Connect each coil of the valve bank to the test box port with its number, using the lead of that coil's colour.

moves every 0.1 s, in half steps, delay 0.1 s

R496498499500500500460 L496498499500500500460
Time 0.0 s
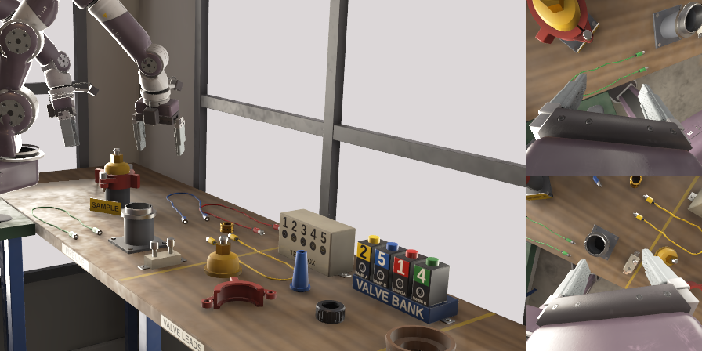C514 R439596706504597526596504471094e385494681 L369607769522596483513480403094e315505749

R494496513502498498460 L497498504503494496460
R488492537507496497460 L499498510503486490460
R482488564509492493500 L498498516507476483481
R476484589513488492500 L497498522509468479500
R472482605515486492500 L498498528514460476500
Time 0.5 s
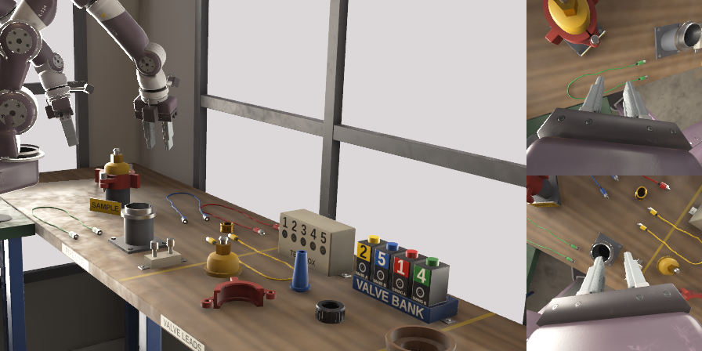C514 R437594716506595530597502475036e384493683 L370607772532594490524482405036e313503749

R471482611518486491500 L497498534518454472500
R473482609520486491500 L494498538520452475500
R476482595517488492500 L488498537519456481500
R477484586515490494500 L489496533519460485500
R479486574513490494500 L490498527516466486500
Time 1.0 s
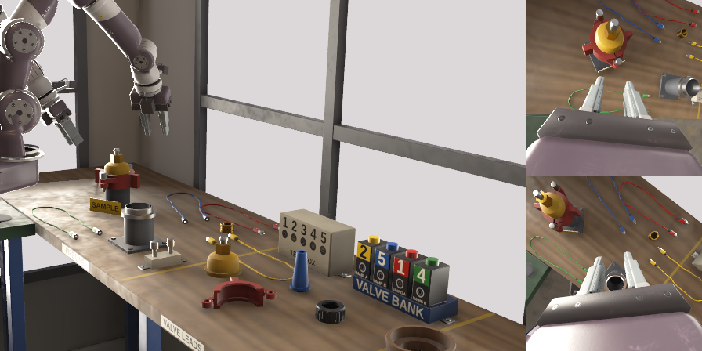C514 R432591744509590543599497486036e381494690 L369607782549584521557487419036e306504744

R482486564511492494500 L492498523514470490500
R485486560511492496500 L493498521513472492500
R487488561511492496500e500502510 L490498523513472492500e482536475
R480486578513490494500e500502510 L489498531518462491500e496530483
R475480601518488491500e500504516 L488496541524450489500e517522492
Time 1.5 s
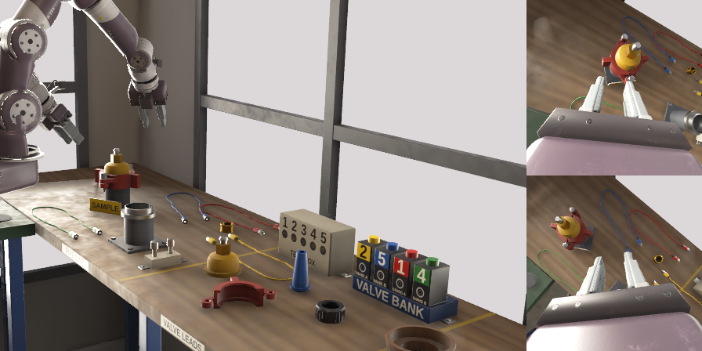C514 R428588762510585552600493494036e382495695 L367607789547576546577491437036e298515735

R473480615518486491500 L483496544524444491500e542512504
R472480619520484491500 L479498543521442493500e563504513
R472480617520484491500 L480500541519440497500
R473478615520486491500 L478502537516438500500
R471476615520486491500 L477500533512438502500
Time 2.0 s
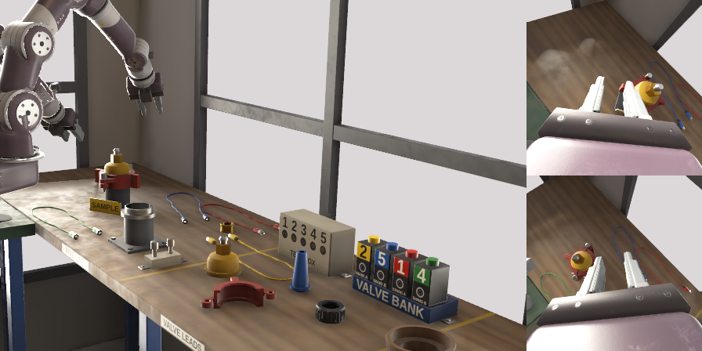C514 R422584792509575566599484505036e383500707 L363607801518561577598493483036e309519736

R469476613520484489500 L475502529508440503500
R469476613520484489500 L476502523503444507500
R469478609518486491500 L479502517501452506500
R473480597515488492500 L484502514499460506500
R478482582515490492500 L486502510499466504500
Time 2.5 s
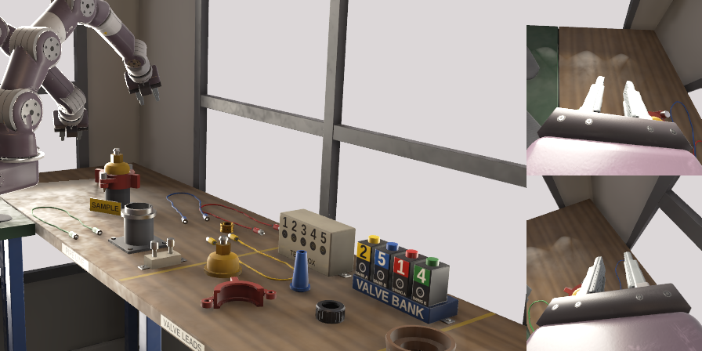C514 R415579822506564577595474515036e383509721 L358607808475557578595497532036e324527741

R483484562513492494500 L489500506499474504500
R487486545509494495500 L491498505497480504500
R492490523 L494498501498488502500
hold
R498496500502500500500
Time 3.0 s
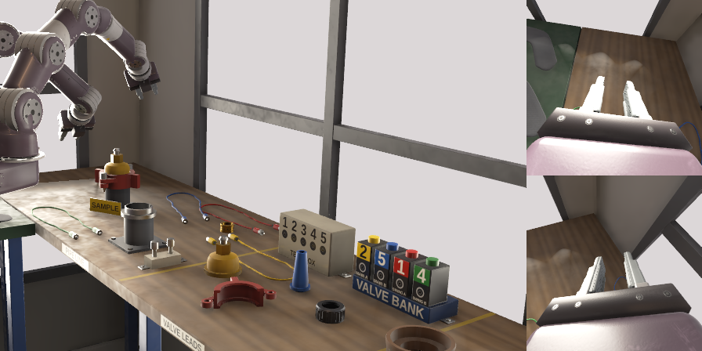C514 R413577835504558581593469518036e383515730 L356608810459558571587500550036e330532745

hold
hold
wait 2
R496498497 L496498499
L494498497
hold
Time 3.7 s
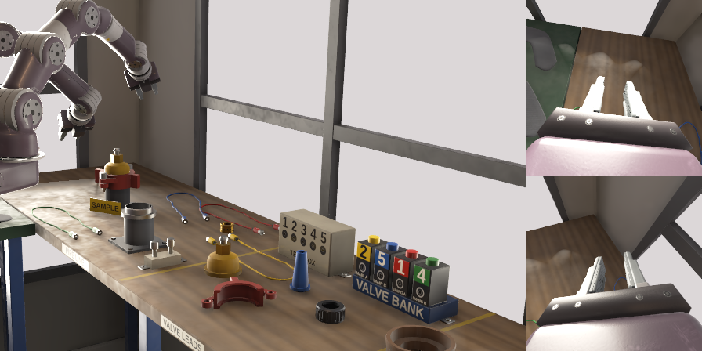C514 R413577835504558582593469517036e384516730 L356607810459558571587500550036e330532745

R496498497
hold
L498498500
B499498500
B495492500
B489482501
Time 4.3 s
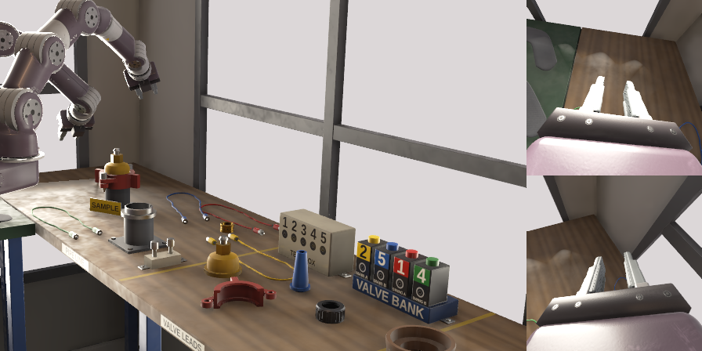C514 R413577835504558582593469517036e384516729 L356607810459558571587500550036e330532745

B483471501
B478462502
B474455502
B470449502
L500498498 B468446502
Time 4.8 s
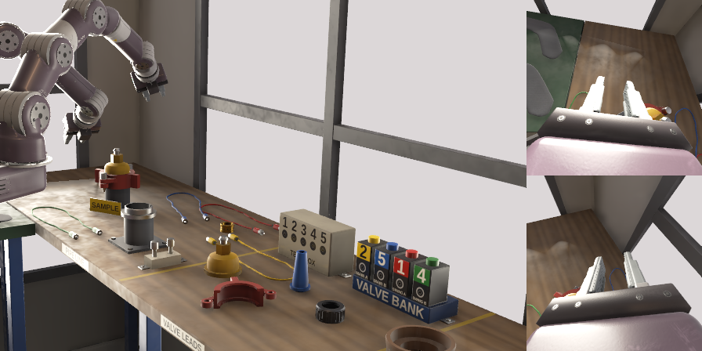C514 R422576819504558582593469518036e393515713 L365607794459558571586500550036e340532729

B467443502
B467443502
B468444502
B470449502
B473454502
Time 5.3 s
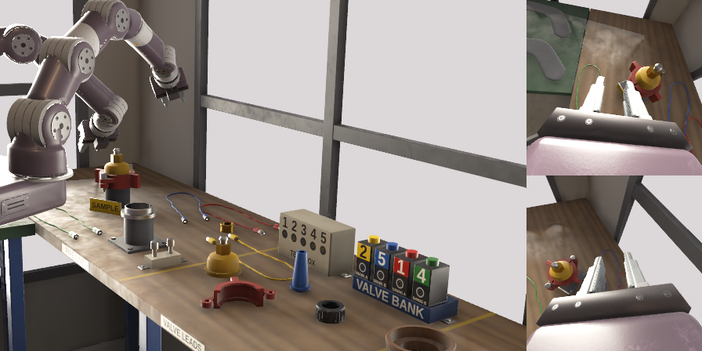C514 R439576790503557582593469519036e411516685 L383607764458557570586500551036e358532700

B477461502
B482469501
B488479501
B494489500
B498494500
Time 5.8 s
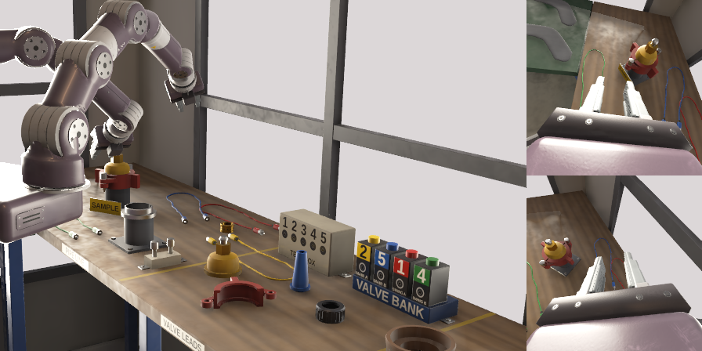C514 R451576772502557582593469519036e423516667 L395607746458557570586500551036e369532681

B499490500
B499479501
B498468501
B497458501
B496450501
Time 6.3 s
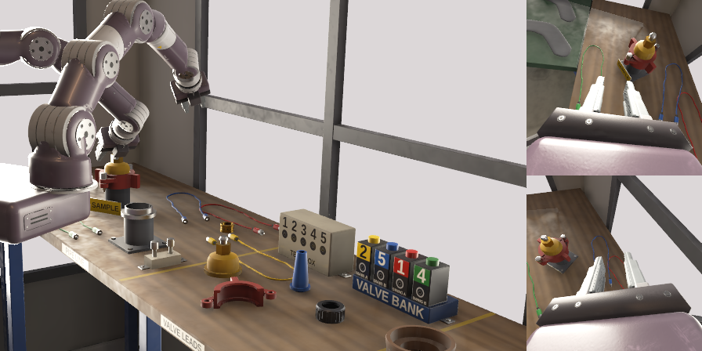C514 R456577769503558582593468519036e431515662 L400608742458558570586500552036e377532676

B495444502
B495439502
B495435502
B495433501
B495434501
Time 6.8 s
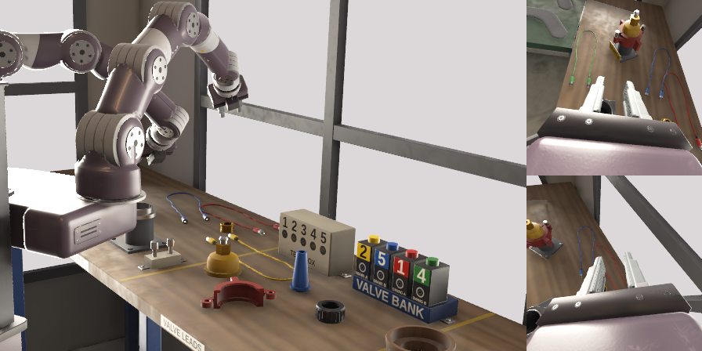C514 R483576753502558582593469520036e457516646 L427607726458558570585500552036e403532660

B495437502
B496440502
B496446501
R492498501 B497453501
B497462501
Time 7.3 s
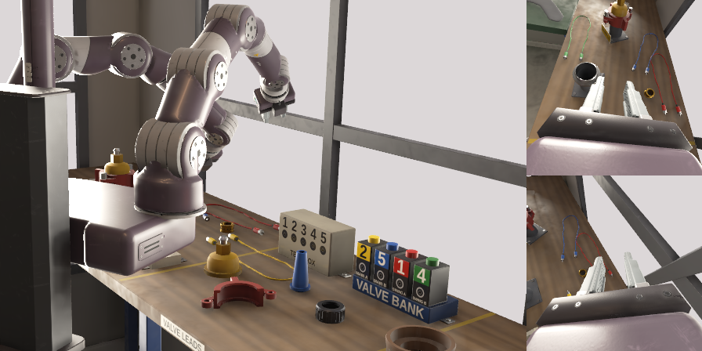C514 R511577736501558582593469520036e485516630 L455607709457557570585500552036e431532644

B498471501
B498482500
hold
hold
hold
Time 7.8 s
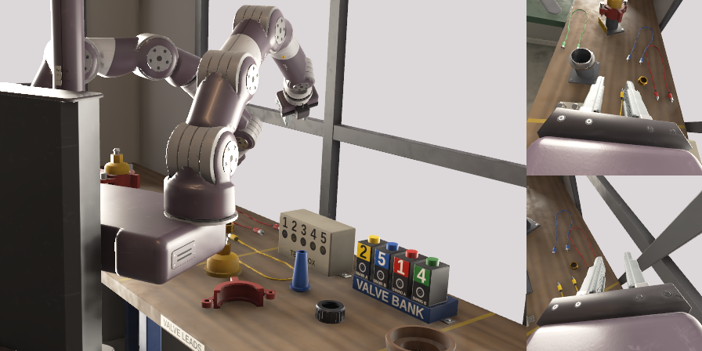C514 R523577729501558582593469521036e496515623 L467607702457557570585500553036e442532637

hold
hold
hold
hold
hold
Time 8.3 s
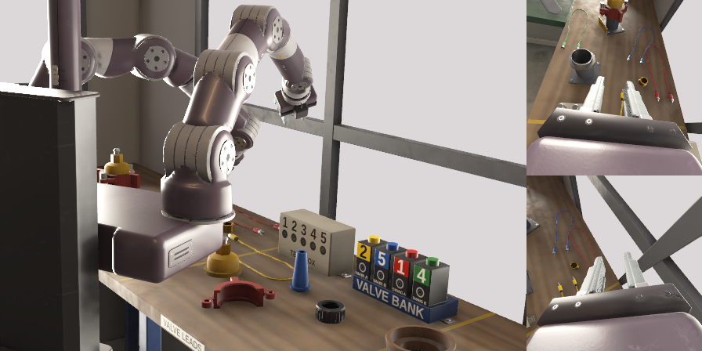C514 R522577729501558582593469520036e496515623 L466607702457558570585500553036e442532637

hold
L503518505
L511542510
L520566517500498500500
L525582524
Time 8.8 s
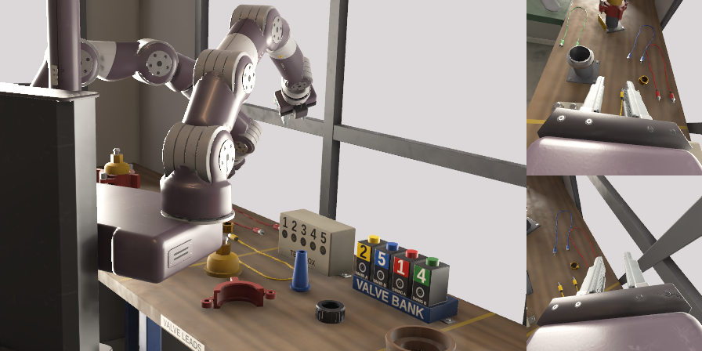C514 R522576729501558582593469520036e496516623 L467612703457558569585500553036e444536638

L524592526
L525592524500500498500
L523580522502500498500
L519570519
L514552514500500498500
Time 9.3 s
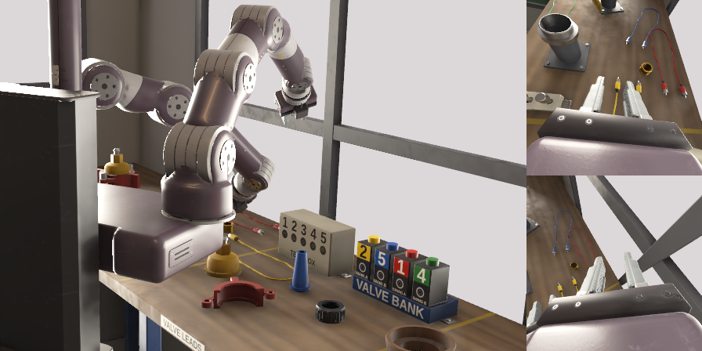C514 R522577730501558582593469520036e496515623 L475635710455557569584500555036e453559644

L509536509
L503518505
L500506500
hold
hold
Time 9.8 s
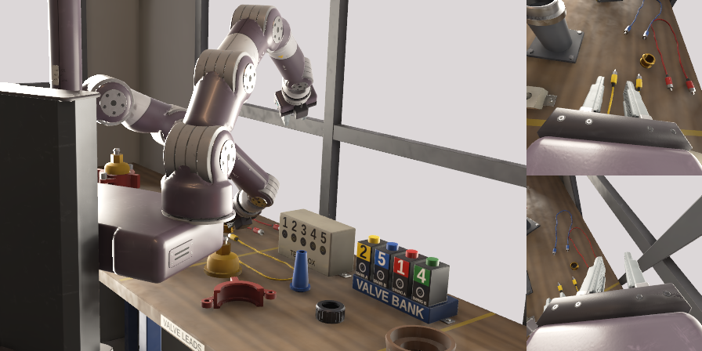C514 R522577730501558582593469521036e496515623 L477644712455558568584500555036e454569645

hold
L493506509
L487518518
L482528528
L479534531
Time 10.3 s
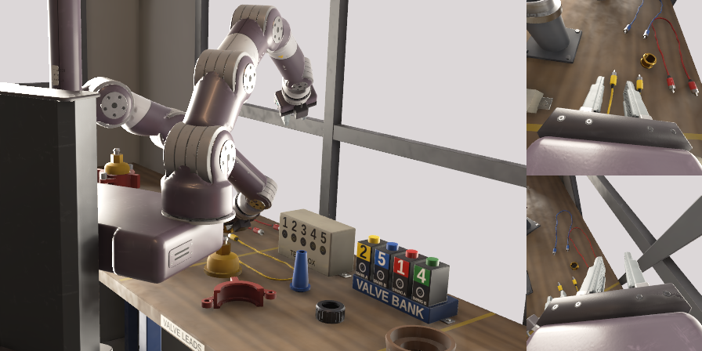C514 R522577729501558582593469521036e496515623 L476646715455558569584500555036e454571647

L479534531
L480532527502502502500
L483526522
L485522518
L488518512
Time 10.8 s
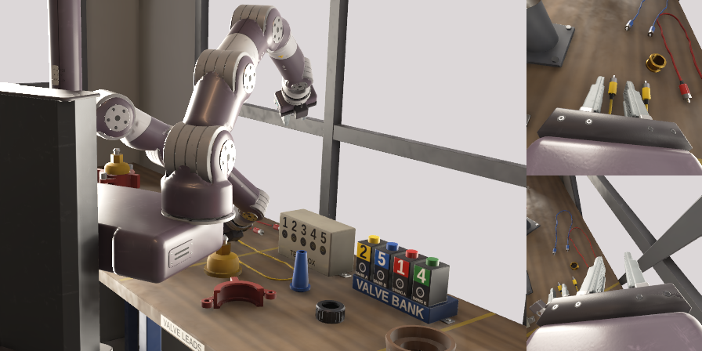C514 R522577730501558582593469521036e496515623 L472655723455557569584501554036e451581651

L491512509500500498500
hold
hold
hold
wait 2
R498498498500500500491 L498500500500500500464
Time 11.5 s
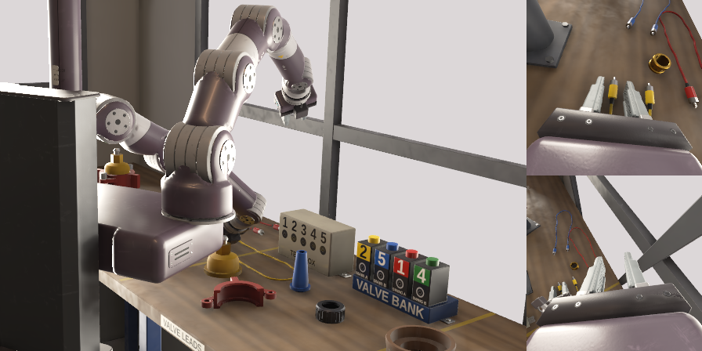C514 R522577729501558582593469521036e496515623 L470658724455557569584500554036e450584652

hold
hold
hold
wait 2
L498494500
L498486500
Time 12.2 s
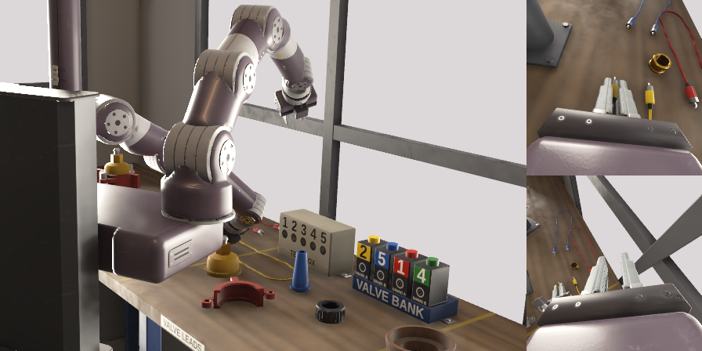C514 R522577729501558582593469521027e496516623 L470658724455557569584500554013e450585652

R490508497498498500500 L498474500
R479524493495496503500 L496466497
R465546489491492505500 L496458497500502500500
R453568487487488506500 L494452499500508500500
R444586483484484510500 L484450498500514500500
